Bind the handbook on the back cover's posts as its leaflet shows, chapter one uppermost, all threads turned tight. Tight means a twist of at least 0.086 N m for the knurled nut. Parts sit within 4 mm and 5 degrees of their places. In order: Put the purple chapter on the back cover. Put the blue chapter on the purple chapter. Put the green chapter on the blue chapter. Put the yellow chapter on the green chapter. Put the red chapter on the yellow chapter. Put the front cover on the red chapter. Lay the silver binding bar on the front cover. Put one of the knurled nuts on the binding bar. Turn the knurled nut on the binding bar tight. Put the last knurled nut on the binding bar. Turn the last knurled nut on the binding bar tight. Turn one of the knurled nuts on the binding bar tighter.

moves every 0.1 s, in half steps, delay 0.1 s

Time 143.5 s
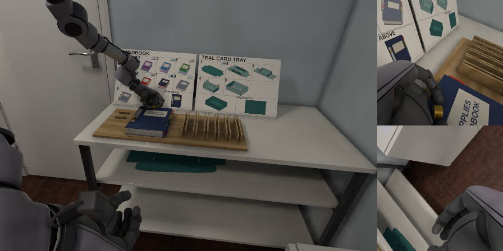C529 R479578314515523596533591473016t515531624i522562625m505562625r488563622l469563609e385518258 L466611485531566431417483446015t515475608i523433610m505456570r489460562l473462556e401518458

Lm500500504l500500503
Lr500500502
L498500499502500501500
L498498499508500502500r500500501
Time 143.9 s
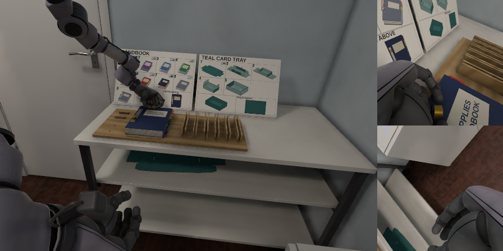C529 R479578314515523596533591473016t515531624i522562625m505562625r488563622l469563609e385518258 L466611485531566432418483446015t515474608i523433610m505456574r489460565l473462559e401518458

L498496499516500507500
L498492499525500512500
L501488498535500516500
L501486498543500518500
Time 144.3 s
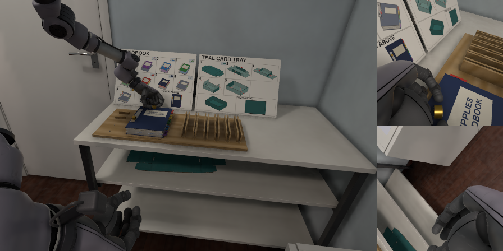C529 R479578314515523596533591473016t515531624i522562625m505562625r488563622l469563609e385518258 L465610485526576441418485444015t515474608i523433610m505456574r489460566l473462559e390519456

L503486497544500519500
L503488497546498519500
L505490497548498520500
L503492497551500523500
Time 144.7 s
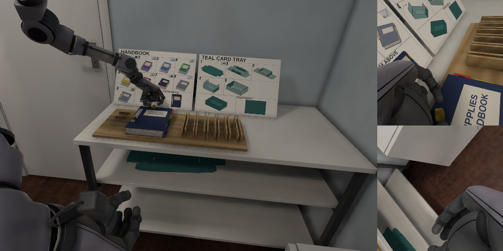C529 R479578314515523596533591473016t515531624i522562625m505562625r488563622l469563609e385518258 L465608486514594468420492440015t515474608i523433610m505456574r489460566l473462559e379523448

L501492496555500524500
L501492496561500526500
L501494496562500529500
L504496495562500529500
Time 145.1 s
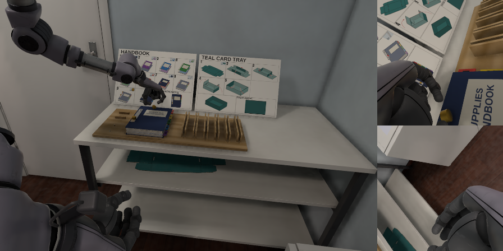C529 R479578314515523596533591473016t515531624i522562625m505562625r488563622l469563609e385518258 L464606487497600507421502439015t515474608i523433610m505456574r489460566l473462559e378529435

L501496496562498529500
L500498494560498528500
L502500494558500527500
L501500496549500524500
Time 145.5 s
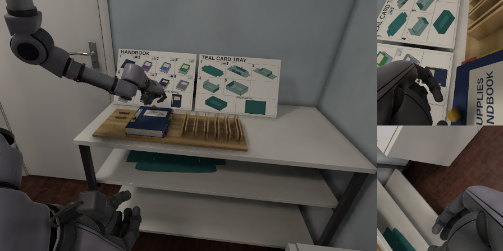C529 R479578314515523596533591473016t515531624i522562625m505562625r488563622l469563609e385518258 L464604488479586546420512442015t515474608i523433610m505456574r489460566l473462559e385534423

L501500496536500518500
L501500498520500511500
hold
L499502502502500501500
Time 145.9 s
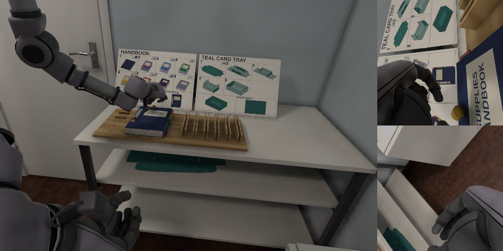C529 R479578314515523596533591473016t515531624i522562625m505562625r488563622l469563609e385518258 L464604488470571564418516445015t515474608i523433610m505456574r489460566l473462559e391535418

hold
L500500500
L499504502506502502500
L498512506513504506500
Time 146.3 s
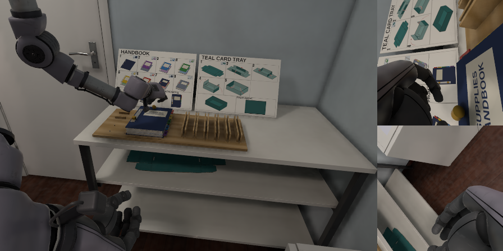C529 R479578314515523596533591473016t515531624i522562625m505562625r488563622l469563609e385518258 L464604488471571564418516445015t515474608i523433610m505456574r489460566l473462559e391535418

L498520506515504507500
L501522504
L502524501502502501500
L500524500
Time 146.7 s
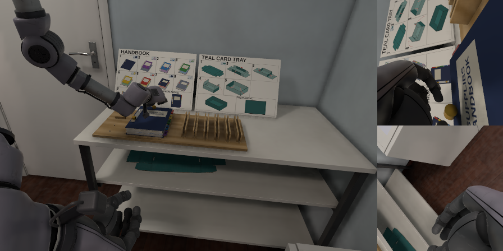C529 R479578314515523596533591473016t515531624i522562625m505562625r488563622l469563609e385518258 L464607489470564570416517448015t515474608i523433610m505456574r489460566l473462559e394535419

L500520500
hold
hold
Lt501500500
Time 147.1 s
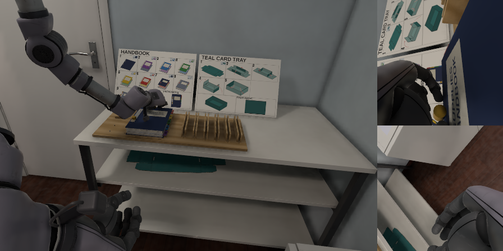C529 R479578314515523596533591473016t515531624i522562625m505562625r488563622l469563609e385518258 L464610489470565570416517448015t515474608i523433610m505456574r489460566l473462559e397535420

hold
Lt501498500i500503500
Lt501495500i500505500
Li499505500
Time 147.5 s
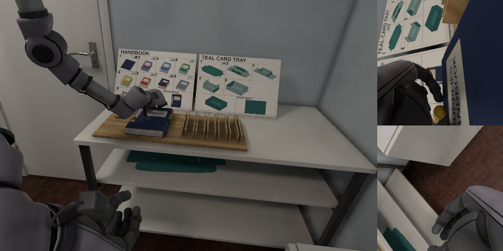C529 R479578314515523596533591473016t515531624i522562625m505562625r488563622l469563609e385518258 L464610489470565570416517448013t515474608i523434610m505456574r489460566l473462559e397535420

Li499505500
Lt500498500i500505500
Li500505500
Lt500502499i500501499
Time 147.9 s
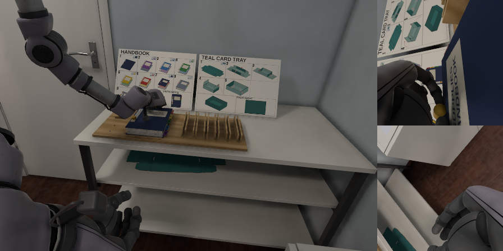C529 R479578314515523596533591473016t515531624i522562625m505562625r488563622l469563609e385518258 L464610489470565570416517448006t516470609i522440610m505456574r489460566l473462559e397535420

Lt500499498i500502498m500500499r500500499l500500499
Lt501497498i500503498m500500497r500500497l500500497
Lt500498499i500501499
Lt500498500i500502500m500500497r500500497
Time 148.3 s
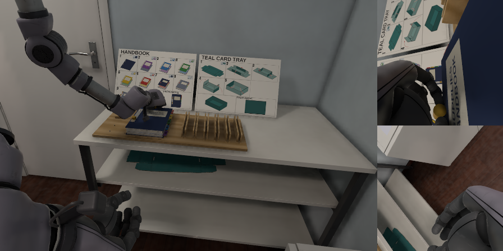C529 R479578314515523596533591473016t515531624i522562625m505562625r488563622l469563609e385518258 L464611489470565570416517448006t516470607i522441609m505456572r489460564l473462557e397535420

Lm500500497r500499497l500499498
Lm500500497
Lt501497500i500503499
hold
